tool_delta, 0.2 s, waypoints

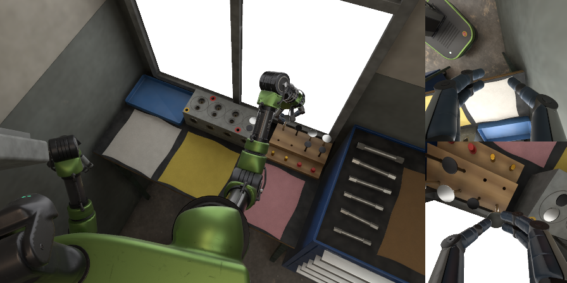R 206 1095 628, 0 100 0, -100 0 -2, 15, tips 0 -17 144, 12 16 145, -12 16 145. L -560 1083 462, 0 100 0, -69 0 72, 40, tips 0 29 146, 12 -28 147, -12 -28 147. Base. Camera 1247, -6 90 44, 100 7 0

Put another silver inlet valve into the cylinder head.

R500501464501500500485t500510496i500493497m500493498 L500500500500500500499t500500500i500500500m500500500 B500500500
